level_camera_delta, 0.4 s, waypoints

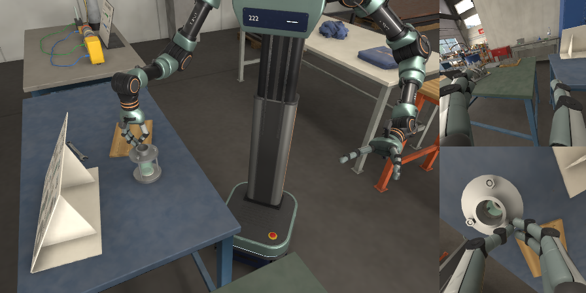R -309 676 931, 0 100 0, -98 0 19, 0, tips 0 -6 144, 12 8 146, -12 10 146. L 421 561 660, -71 7 -71, -67 28 69, 126, tips 0 75 145, 12 -74 147, -12 -74 147. Base. Camera 808, 0 60 80, 100 0 0

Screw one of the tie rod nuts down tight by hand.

R495496500500404500509t500492503i500504501m500500500 L500500501 B500500500
